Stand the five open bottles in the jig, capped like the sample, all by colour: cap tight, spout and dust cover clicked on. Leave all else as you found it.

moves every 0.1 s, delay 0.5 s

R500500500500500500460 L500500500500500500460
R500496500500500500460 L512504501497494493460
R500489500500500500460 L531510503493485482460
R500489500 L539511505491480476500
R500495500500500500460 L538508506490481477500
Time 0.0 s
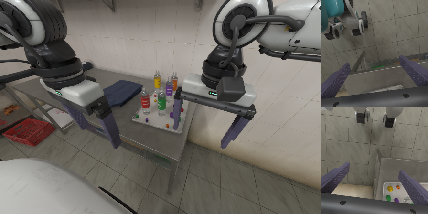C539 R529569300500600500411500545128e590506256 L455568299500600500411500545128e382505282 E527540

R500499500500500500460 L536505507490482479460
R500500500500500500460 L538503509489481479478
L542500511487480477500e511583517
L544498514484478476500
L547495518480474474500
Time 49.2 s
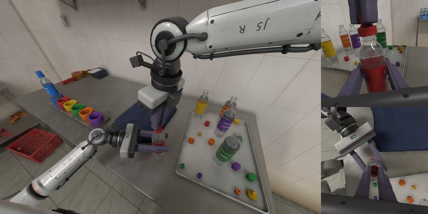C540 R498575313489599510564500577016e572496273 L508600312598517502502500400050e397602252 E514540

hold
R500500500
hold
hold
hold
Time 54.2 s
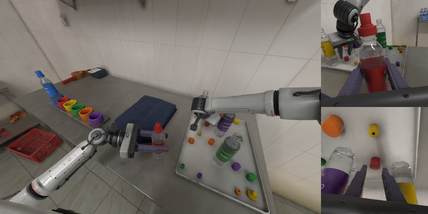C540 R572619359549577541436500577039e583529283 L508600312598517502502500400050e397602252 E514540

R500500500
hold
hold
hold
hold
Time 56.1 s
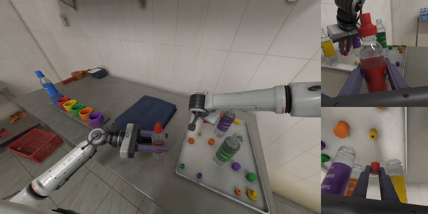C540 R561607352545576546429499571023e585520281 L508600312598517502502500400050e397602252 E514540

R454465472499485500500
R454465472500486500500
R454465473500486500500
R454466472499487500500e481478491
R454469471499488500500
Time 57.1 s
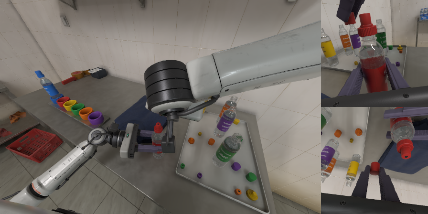C540 R514570323518576562404500529023e573497274 L508600312598517502502500400050e397602252 E514540

hold
hold
R501506501
R501511501
R500513501
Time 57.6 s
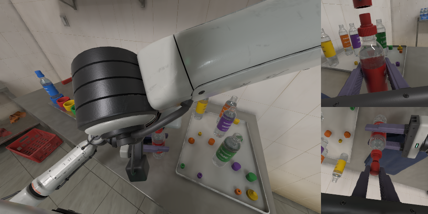C540 R499566313512576564402500518023e563494273 L508600312598517502502500400050e397602252 E514540

R500512500
R500508500
hold
hold
hold
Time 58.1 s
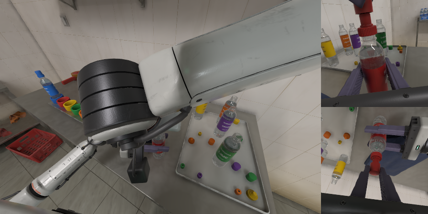C540 R499569314512576563402500518025e563495274 L508600312598517502502500400050e397602252 E514540

R500503500
R500507500
R500509500
R500512500
R500515500
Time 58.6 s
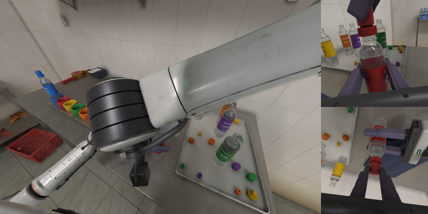C540 R499572314512576563402500518026e562496275 L508600312598517502502500400050e397602252 E514540

R500517500
R500518501
hold
hold
R500511500
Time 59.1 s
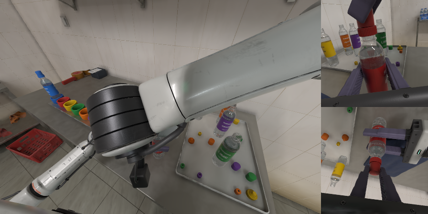C540 R499573314512575565402500518026e561497276 L508600312598517502502500400050e397602252 E514540

R500505500
R500501500
R500498500
R500497500
hold
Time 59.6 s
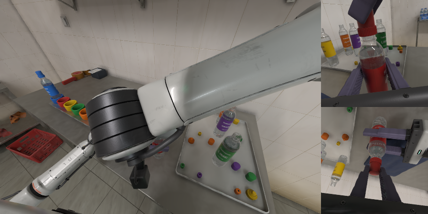C540 R499573314512575566402500518026e561497276 L508600312598517502502500400050e397602253 E514540

hold
hold
R500500500500500500500
hold
hold
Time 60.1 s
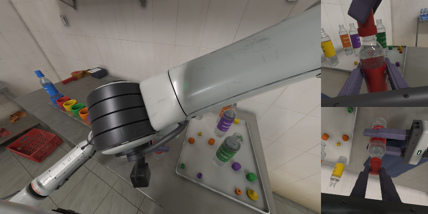C540 R499572314512576564402500518026e562496275 L508600312598517502502499400050e397601252 E514540

hold
R500499499500500500518
hold
hold
hold
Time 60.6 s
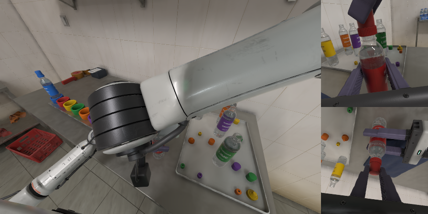C540 R499573314511576564402500518026e562496275 L508600312598517502502499400050e397601252 E514540

hold
hold
hold
R501492501499500500500
R502479502498501500500
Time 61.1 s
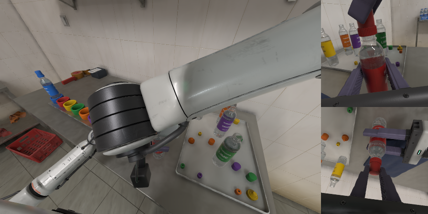C540 R499572314511576564402500518034e562496275 L508600312598517502502499400050e397601252 E514540

R512473509495507501500
R523474519491515503500
R521482518492513503500 Le490492506
R510493507497506501500 Le478480515
Le474472520
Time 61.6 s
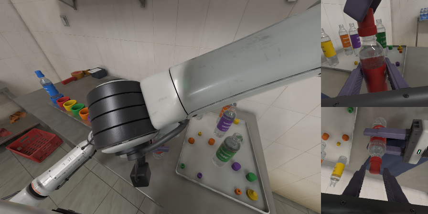C540 R499571314511576564402500518044e563496275 L508600312598517502502500400050e397602252 E514540

Le476470520
Le480470520
Le483471520
Le487473518
Le490475517
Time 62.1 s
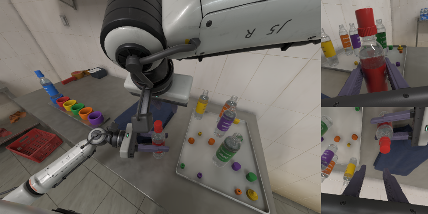C540 R507560320518583553406499533044e568494273 L508600312599517502502500400050e392597255 E514540

Le492477516
Le494479515
Le495480514
Le496480513
Le498482512
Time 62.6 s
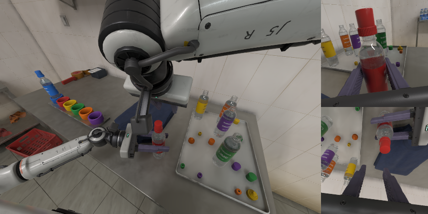C540 R507560320519583553406500534044e568494273 L509600312599517502502500400050e382583265 E514540

Le498483511
Le499484511
Le500485510
Le500486509
Le501486510
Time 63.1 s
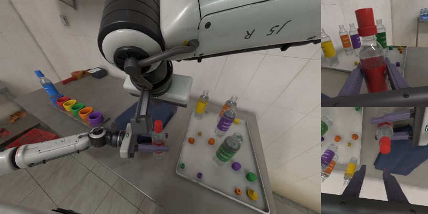C540 R507560320519583553406500533044e568494273 L508600312599517502502500400050e379571273 E514540

Le502486510
Le502486509
Le502488508
R501500501499501500500 Le502486509
R513500512495509502500 L500489500
